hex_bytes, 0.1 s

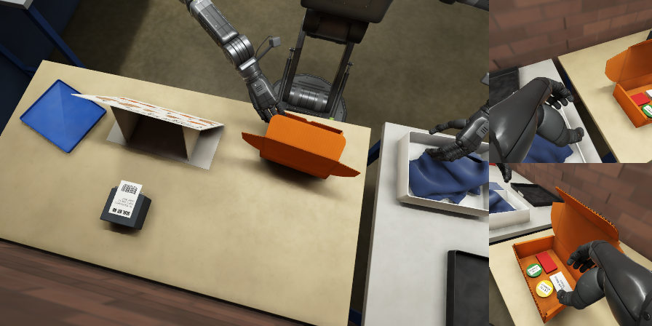R 94 831 466, 42 91 -2, 28 -15 -95, 49, tips 15 15 124, 21 79 125, 4 80 125, -12 79 122, -27 81 109. L 533 788 329, -49 86 14, 32 3 95, 51, tips 15 -14 124, 21 -80 125, 4 -80 125, -13 -80 122, -27 -82 109. Base. Camera 1818, -2 95 32, 100 2 0

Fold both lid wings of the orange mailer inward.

77082973E7B683F91A8BE8007B180D8008288008008008008008008008008008008C474C84C7EA82480683A8017C480080081B7F380D80F800800800800800800800800800800
